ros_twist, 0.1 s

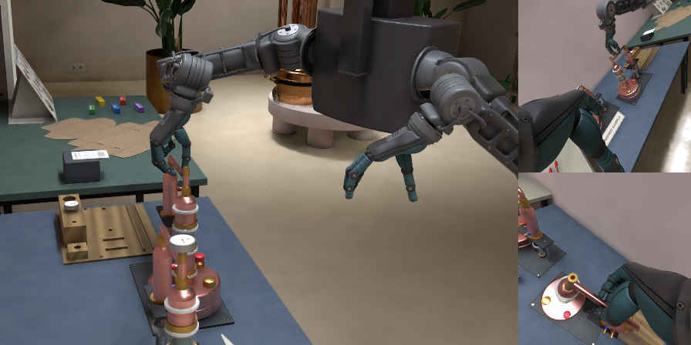R 479 -195 325, -29 13 -95, 86 -40 -32, 16, tips 15 33 123, 24 63 125, 6 63 125, -10 44 55. L 390 300 397, 0 -1 -100, -58 82 0, 96, tips 15 12 123, 21 -106 124, 4 -106 125, -13 -107 122. Base. Camera 1390 920 851, -68 -64 -35, -70 71 5

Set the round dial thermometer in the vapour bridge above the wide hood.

right_twist: {linear: {x: 0.000, y: 0.000, z: 0.000}, angular: {x: 0.00, y: 0.00, z: 0.00}}
right_gripper: {position: 0.019}
right_thumb: {thumb_x: 0.000, thumb_y: -0.013, thumb_z: 0.000}
right_index: {index_x: 0.000, index_y: 0.000, index_z: 0.000}
right_middle: {middle_x: 0.000, middle_y: 0.000, middle_z: 0.000}
right_ring: {ring_x: 0.000, ring_y: -0.010, ring_z: 0.020}
left_twist: {linear: {x: 0.000, y: 0.000, z: 0.000}, angular: {x: 0.00, y: 0.00, z: 0.00}}
left_gripper: {position: 0.096}
left_thumb: {thumb_x: 0.000, thumb_y: 0.000, thumb_z: 0.000}
left_index: {index_x: 0.000, index_y: 0.000, index_z: 0.000}
left_middle: {middle_x: 0.000, middle_y: 0.000, middle_z: 0.000}
left_ring: {ring_x: 0.000, ring_y: 0.000, ring_z: 0.000}
cmd_vel: {linear: {x: 0.000, y: 0.000}, angular: {z: 0.00}}
